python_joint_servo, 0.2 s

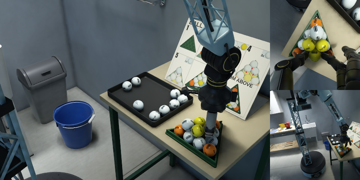R joints 81 86 25 81 -55 24 -46, 389 -594 78, 8 3 -100, 94 34 8, 40, tips 0 -33 176, 30 95 176, 0 31 178, -30 94 176. Torso joints 918. Camera -353 -852 736, 66 51 -56, 59 -80 -3
arm.servo_j([1.406, 1.502, 0.428, 1.410, -0.966, 0.423, -0.797])
arm.gripper.move(0.040)
arm.move_thumb(0.000, -0.033, 0.176)
arm.move_index(0.030, 0.095, 0.176)
arm.move_middle(0.000, 0.031, 0.178)
arm.move_ring(-0.030, 0.094, 0.176)
torso.move(0.918)

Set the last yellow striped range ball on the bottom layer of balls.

arm.servo_j([1.405, 1.501, 0.428, 1.411, -0.967, 0.421, -0.795])
arm.gripper.move(0.043)
arm.move_thumb(0.000, -0.035, 0.176)
arm.move_index(0.030, 0.097, 0.175)
arm.move_middle(0.000, 0.033, 0.178)
arm.move_ring(-0.030, 0.096, 0.175)
